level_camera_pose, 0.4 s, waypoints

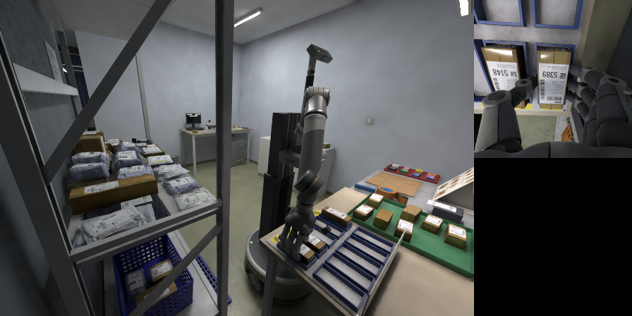R 261 545 554, 0 100 -1, -80 -1 -60, 55, tips 0 -41 176, 30 38 178, 0 38 178, -30 38 178. Base. Camera 1434, 1 31 95, 100 -3 0
R565636388500600499420499440055t500500500i500500500m500500500r500500500 B500500500

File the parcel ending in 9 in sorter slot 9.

R565635389500600500420500440058t500498500i500501500m500501500r500501500
